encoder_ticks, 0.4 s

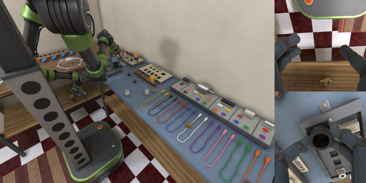R joints -53 23 93 -37 -99 -121, 454 164 895, -3 0 -100, -95 30 3, 28, tips 0 -24 145, 12 22 147, -12 21 147. L joints 0 -41 104 -5 -103 -6, 93 231 625, 0 0 -100, -99 12 0, 69, tips 0 44 145, 12 -42 147, -12 -42 147. Torso joints 600. Base. Camera -30 -709 1413, 48 58 -65, 77 -64 0
1440,2306,3102,1625,927,675,28,0,-24,145,12,22,147,-12,21,147,2044,1586,3236,1996,875,1980,69,0,44,145,12,-42,147,-12,-42,147,600,0,0,2048

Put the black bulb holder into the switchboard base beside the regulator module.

1412,2352,2990,1630,981,724,14,0,-8,140,12,8,142,-12,10,143,2043,1586,3236,1997,875,1981,70,0,45,145,12,-43,147,-12,-43,147,600,0,0,2048
